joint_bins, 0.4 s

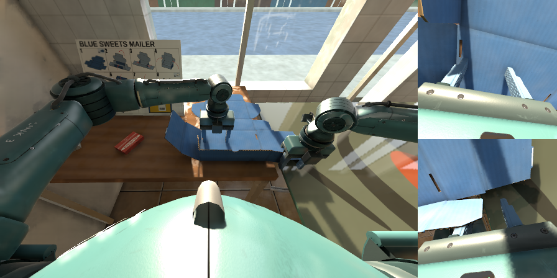R joints 101 69 -111 129 86 -79 60, 343 -269 19, 1 0 -100, -1 -100 0, 51. L joints 87 8 -95 82 88 -85 73, 461 -27 15, 0 0 -100, -1 -100 0, 74. Torso joints 273. Base. Head 0 49. Camera 105 0 419, 66 0 -75, 0 -100 0

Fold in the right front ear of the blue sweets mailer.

124 99 131 88 137 134 117 117 127 128 127 128 127 129 128 173 131 128 128 128 128 128
